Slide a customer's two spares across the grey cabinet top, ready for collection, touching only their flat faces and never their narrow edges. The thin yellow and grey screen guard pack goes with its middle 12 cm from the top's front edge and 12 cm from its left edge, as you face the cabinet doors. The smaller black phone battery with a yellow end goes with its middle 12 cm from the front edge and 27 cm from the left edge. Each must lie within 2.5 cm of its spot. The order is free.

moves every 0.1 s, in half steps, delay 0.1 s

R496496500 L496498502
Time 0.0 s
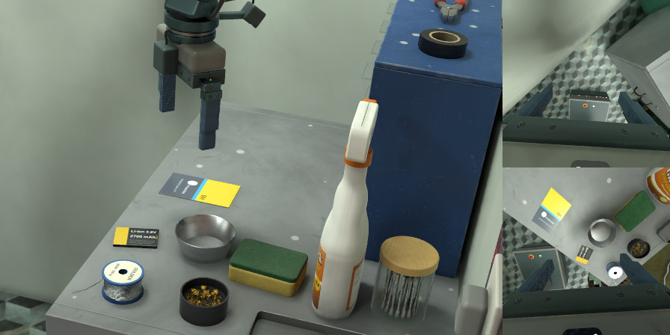C529 R485627503500600500550500413110e448498465 L462628661500600500550500413110e382600629

hold
R498494496
R500492491 L497496499
R502490483499502498500
R502488474
R503486467500504496500
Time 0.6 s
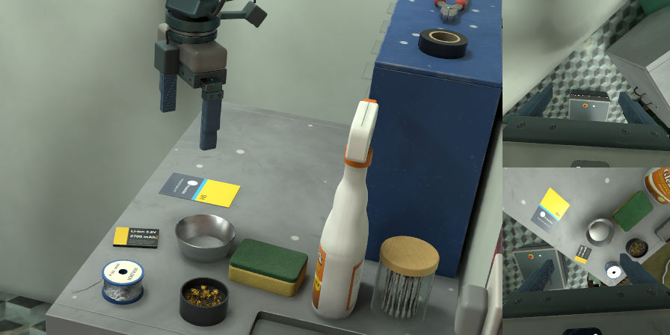C529 R486626501500600500550500413110e447499463 L462628661500600500550500413110e382600629

R504484460500504496500
R504484455500506496500
R503486449498506496500
R504488446498506496500
R502492443497508495500
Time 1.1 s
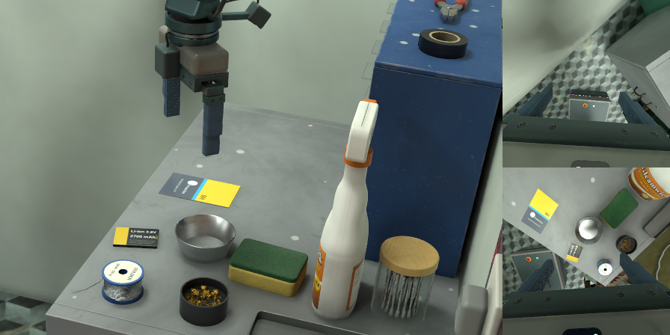C529 R487624493503600500547499412110e439504450 L462628661500600500550500413110e382600629

R502496443497508495500
R500502444497510495500
R497508447498510496500
R496514453498510496500
R494522463500512496500e441622447
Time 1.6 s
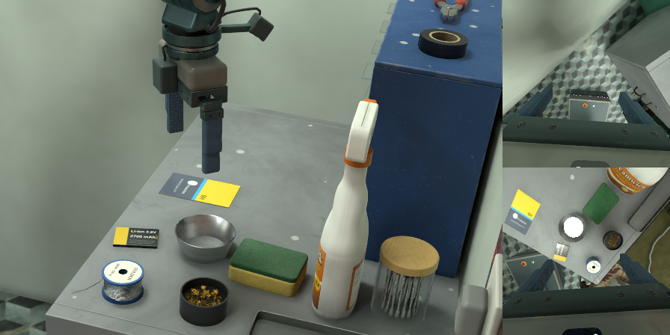C529 R488625481505600498541496409110e428519434 L462627661500600500550500413110e382600629

R492528472500512496500e442634458
R491534482500512496500e448646473
R490536494499512498500e451652487
R490540507499512498500
R493542522500514500500
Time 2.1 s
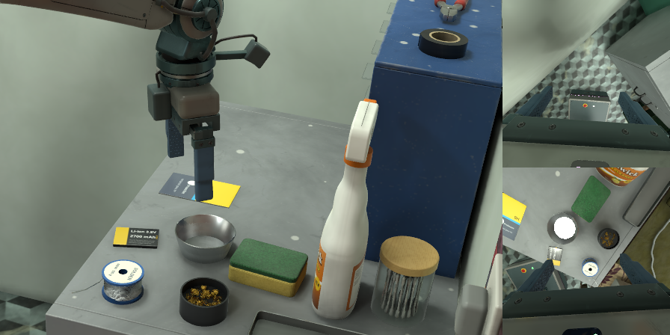C529 R488632477507600498533496406110e417545426 L462627661500600500550500413110e382600629

R496542536500512500500
R498540548501512502500
R497536560501512502500
R498532569502512504500
R500526577502510504500
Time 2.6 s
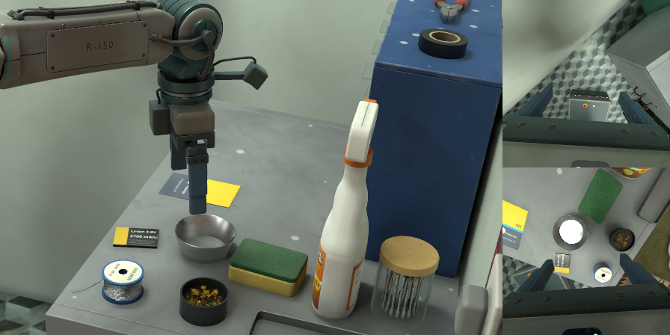C529 R488640485506600498525496403110e411577432 L462628661500600500550500413110e382600629

R500520581502508504500
R501514583502508504500
R500510581502506504500
R499504580502506504500
R498500573502504504500
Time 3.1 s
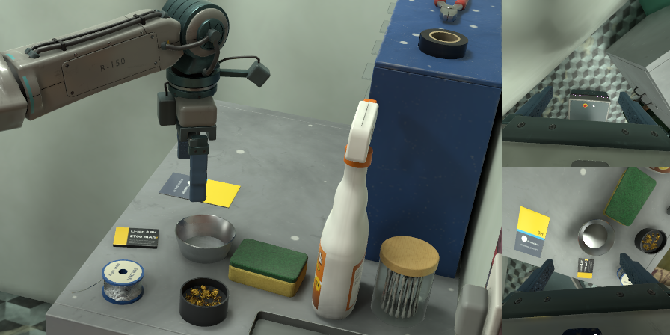C529 R488645501503600499519499402110e411599450 L462628661500600500550500413110e382600629

R498496566502504504500
R498496557
R497494547501502502500
R497494538501502502500
R497494524
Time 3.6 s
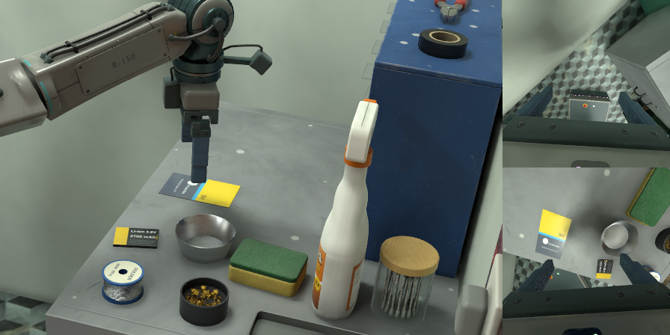C529 R488645513501600500517500402110e413610464 L462628661500600500550500413110e382600629

hold
hold
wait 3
R496496502
R495494503
hold
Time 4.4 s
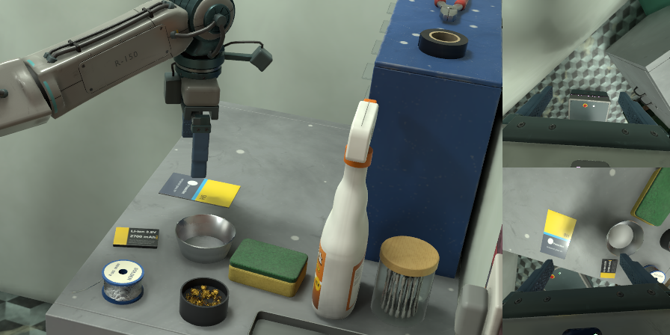C529 R488644516500600500517500401110e414611468 L462628661500600500550500413110e382600629

hold
R496496500
hold
hold
R499500512500506500460
R501506524498512501460
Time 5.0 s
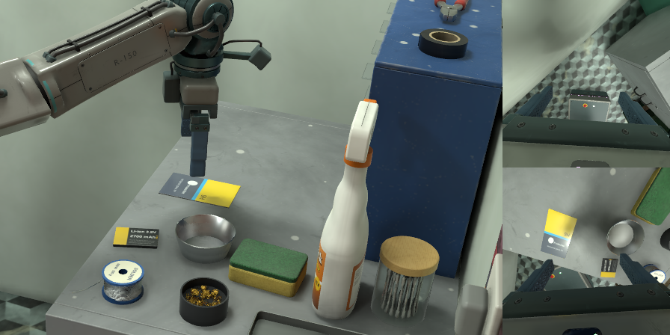C529 R488644516500600500517500401110e414612468 L462628661500600500550500413110e382600629

R505522540498522501460
R506538551500530500500
R509554556500538500500
R508568554499542498460
R507570548499542498460
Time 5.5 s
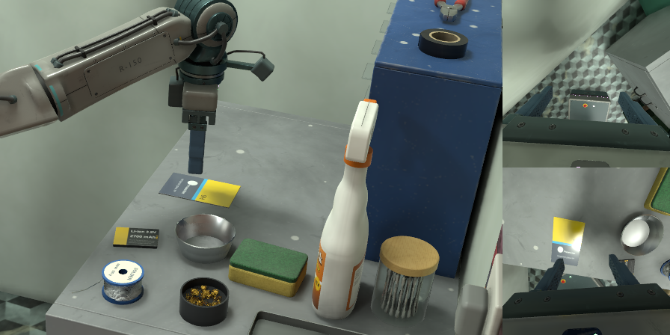C529 R489651524499600500498500400063e413617478 L462628661500600500550500413110e382600629

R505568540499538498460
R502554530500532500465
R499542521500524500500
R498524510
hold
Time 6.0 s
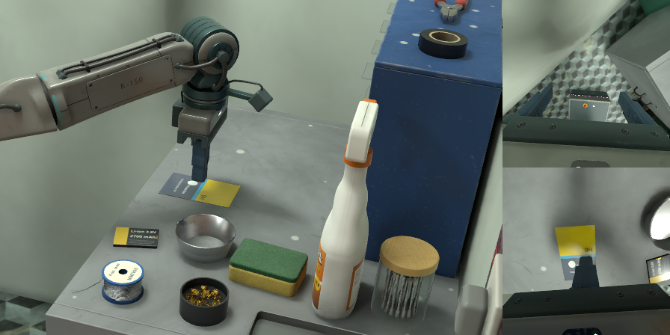C529 R490663531499600500475499403000e411622490 L462628661500600500550500413110e382600629

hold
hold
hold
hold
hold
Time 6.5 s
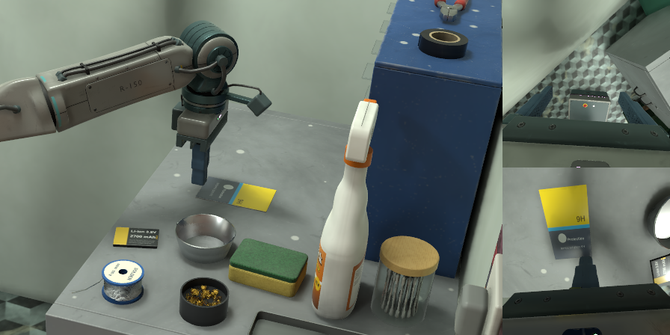C529 R490665531499600500474500404000e411623491 L462628661500600500550500413110e382600629

R507490501
R518482500
R538474498
R551470498
R562472497
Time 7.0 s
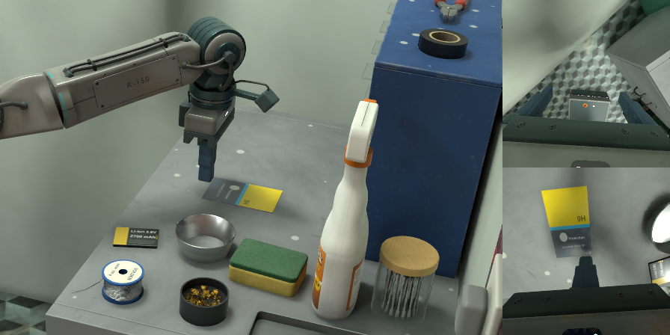C529 R494662531499600500474500404000e413622491 L462627661500600500550500413110e382600629

R564474498501502497500
R555480498
R542486498
hold
R509494500
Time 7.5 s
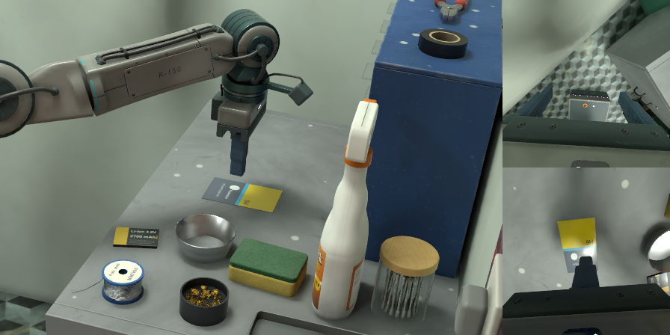C529 R506659531500600500473500404000e422617495 L462628661500600500550500413110e382600629

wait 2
R498496501
hold
R500504500
R499518498
R501532497
R500538496
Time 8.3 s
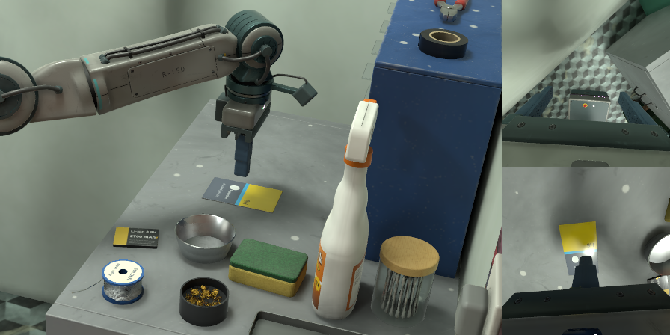C529 R507660531500600500473500404000e423616496 L462628661500600500550500413110e382600629

R501538497
R499532498
R497530499
R497530499
R497526499
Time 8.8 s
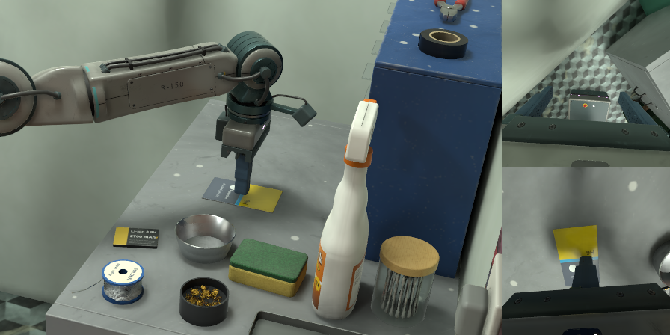C529 R507667530500600500473500404000e422617497 L462628661500600500550500413110e382600629

hold
R498508501
hold
hold
R498510501
R498514501
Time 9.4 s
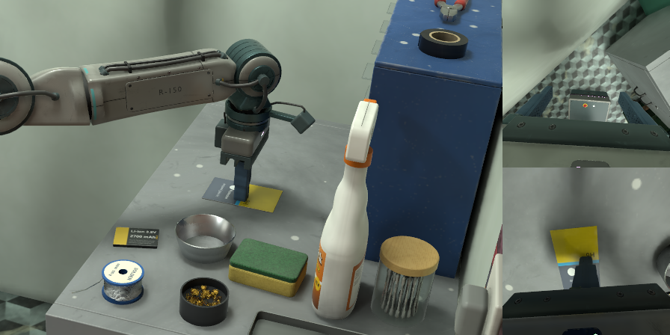C529 R507670530501600500473500404000e422618498 L462627661500600500550500413110e382600629

R498520501
R499520507
R499520516
R501518531
R503520548
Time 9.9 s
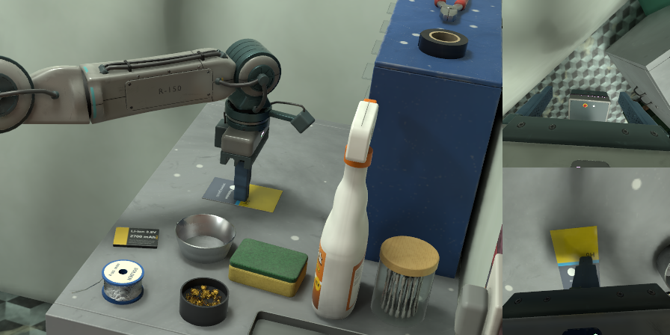C529 R507670530501600499473500404000e422617499 L461627661500600500550500413110e382600629

R505520565
R506520576
R504518581
R504518586
R503518584
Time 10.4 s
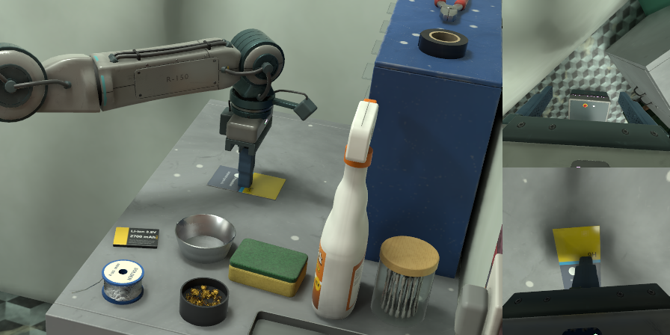C529 R509670542501600499473500404000e424617509 L461627661500600500550500413110e382600629

R506518585
R503520584
R506520585
R504520586
R504520586
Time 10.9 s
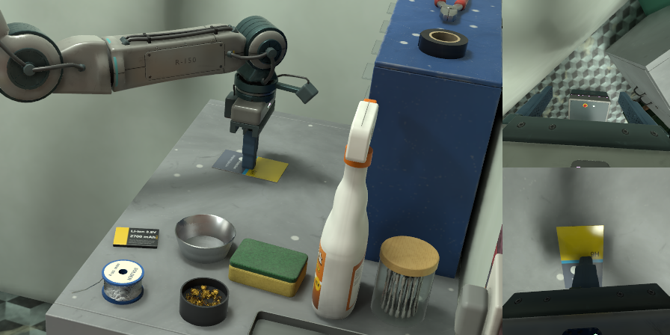C529 R511670557501600499473500404000e427615522 L462627661500600500550500413110e382600629

R503520584
R505520583
R505518583
R505518583
R504516577
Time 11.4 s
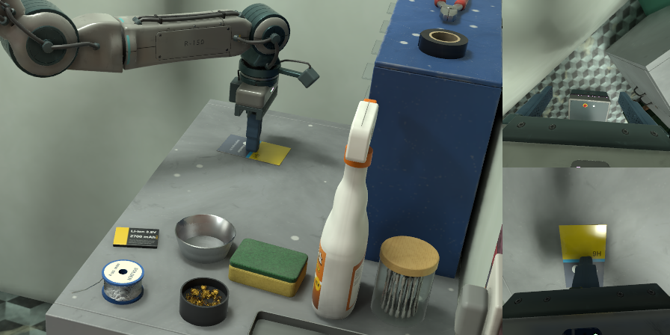C529 R512670573500600499473499404000e430610534 L462627661500600500550500413110e382600629

R502514569
R498516553
R498518539
R498518526
hold
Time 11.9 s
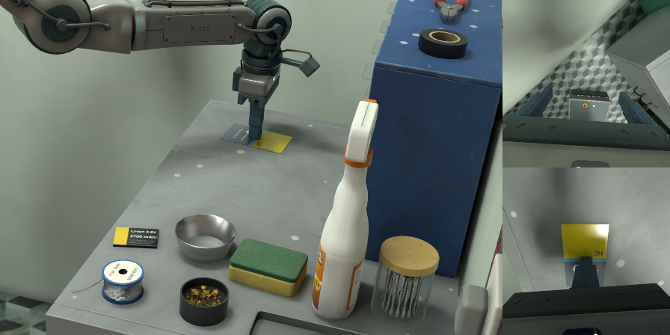C529 R513670584501600500473500404000e432605543 L462627661500600500550500413110e382600629

hold
hold
R494496505
R493474504
R486458487
R479444464
